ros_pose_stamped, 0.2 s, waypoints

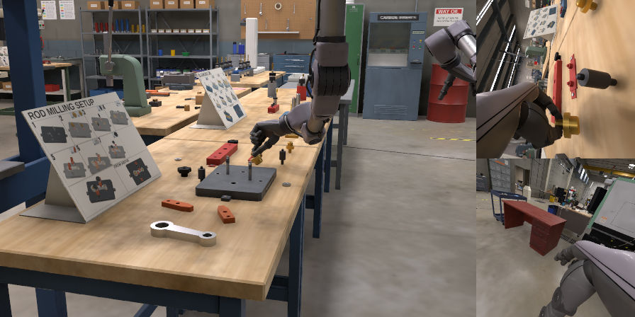R 419 -300 241, 34 -7 -94, -2 -100 7, 96, tips 15 -12 123, 26 105 124, 5 106 125, -16 106 122, -40 102 103. L 384 393 52, -18 64 -74, -89 -43 -15, 0, tips 11 -35 123, 21 -57 125, 5 -44 68, -11 -40 61, -27 -38 55. Base. Camera -1193 472 440, 97 -1 -25, -1 -100 0
right_pose: {position: {x: 0.4190, y: -0.3000, z: 0.2408}, orientation: {x: 0.985, y: -0.002, z: 0.170, w: 0.034}}
right_gripper: {position: 0.0960}
right_thumb: {thumb_x: 0.0151, thumb_y: -0.0121, thumb_z: 0.1231}
right_index: {index_x: 0.0259, index_y: 0.1055, index_z: 0.1244}
right_middle: {middle_x: 0.0050, middle_y: 0.1064, middle_z: 0.1253}
right_ring: {ring_x: -0.0161, ring_y: 0.1063, ring_z: 0.1217}
right_little: {little_x: -0.0397, little_y: 0.1021, little_z: 0.1032}
left_pose: {position: {x: 0.3841, y: 0.3927, z: 0.0522}, orientation: {x: -0.804, y: 0.475, z: 0.259, w: 0.247}}
left_gripper: {position: 0.0004}
left_thumb: {thumb_x: 0.0109, thumb_y: -0.0351, thumb_z: 0.1234}
left_index: {index_x: 0.0213, index_y: -0.0572, index_z: 0.1250}
left_middle: {middle_x: 0.0050, middle_y: -0.0438, middle_z: 0.0684}
left_ring: {ring_x: -0.0114, ring_y: -0.0402, ring_z: 0.0607}
left_little: {little_x: -0.0272, little_y: -0.0380, little_z: 0.0553}
base: {forward: 0.0000, left: 0.0000, turn_left: 0.000}

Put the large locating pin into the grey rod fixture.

right_pose: {position: {x: 0.4194, y: -0.2997, z: 0.2410}, orientation: {x: 0.985, y: -0.002, z: 0.170, w: 0.034}}
right_thumb: {thumb_x: 0.0150, thumb_y: -0.0120, thumb_z: 0.1231}
right_index: {index_x: 0.0259, index_y: 0.1054, index_z: 0.1244}
right_middle: {middle_x: 0.0050, middle_y: 0.1063, middle_z: 0.1253}
right_ring: {ring_x: -0.0161, ring_y: 0.1062, ring_z: 0.1218}
right_little: {little_x: -0.0397, little_y: 0.1020, little_z: 0.1032}
left_pose: {position: {x: 0.3833, y: 0.3938, z: 0.0597}, orientation: {x: -0.819, y: 0.495, z: 0.219, w: 0.189}}
left_gripper: {position: 0.0000}
left_thumb: {thumb_x: 0.0194, thumb_y: -0.0608, thumb_z: 0.1131}
left_index: {index_x: 0.0195, index_y: -0.0317, index_z: 0.1122}
left_middle: {middle_x: 0.0050, middle_y: -0.0438, middle_z: 0.0663}
left_ring: {ring_x: -0.0114, ring_y: -0.0402, ring_z: 0.0585}
left_little: {little_x: -0.0272, little_y: -0.0380, little_z: 0.0544}
base: {forward: -0.0001, left: 0.0001, turn_left: 0.000}
